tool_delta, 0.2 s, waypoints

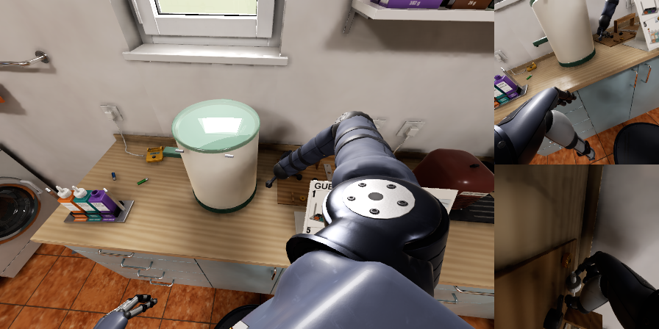R 237 688 635, 74 61 28, -35 0 94, 28, tips 15 17 125, 15 77 125, 6 43 74, -10 41 66, -22 39 60. L -262 631 18, 33 94 7, -7 10 -99, 96, tips 15 12 123, 21 -106 124, 4 -106 125, -13 -107 122, -28 -104 102. Base. Head -44 47. Camera 717, 0 73 68, 100 0 0

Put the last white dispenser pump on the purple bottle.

R500500500500500500493t500503500i500498500m500500499l500500500 L500500499 B500500500 E502500
